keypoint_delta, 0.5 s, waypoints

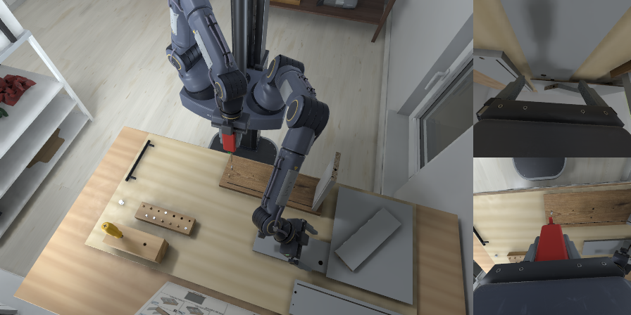R -32 757 509, -5 99 -12, 96 1 -28, 42. L 225 928 197, 68 71 -21, 30 0 95, 110. Base. Camera 988, -1 86 51, 100 2 0

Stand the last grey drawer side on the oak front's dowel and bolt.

R500499500510500497491500503 L500535500 B500500500
